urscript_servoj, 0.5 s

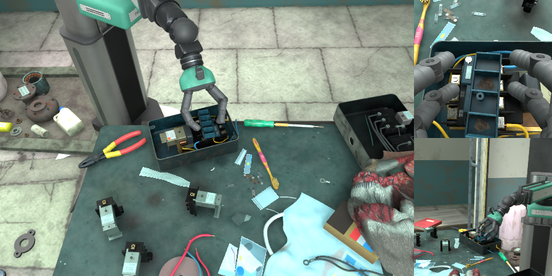R joints 30 20 25 -12 -43 106, 643 -382 907, 56 -48 -67, -65 -76 0, 52, tips 18 -34 147, 18 34 147, -18 34 147, -18 -34 147. Torso joints 742. Camera 987 -898 1621, -35 51 -78, 86 51 -4
servoj([0.5236, 0.020, 0.025, -0.2045, -0.7562, 1.8468])
rq_move(150)
set_thumb([0.018, -0.034, 0.147])
set_index([0.018, 0.034, 0.147])
set_middle([-0.018, 0.034, 0.147])
set_ring([-0.018, -0.034, 0.147])
set_torso([0.742])

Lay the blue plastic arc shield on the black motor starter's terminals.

servoj([0.5231, 0.015, 0.020, -0.2225, -0.7041, 1.8646])
rq_move(146)
set_index([0.018, 0.035, 0.147])
set_middle([-0.018, 0.036, 0.147])
set_ring([-0.018, -0.035, 0.147])
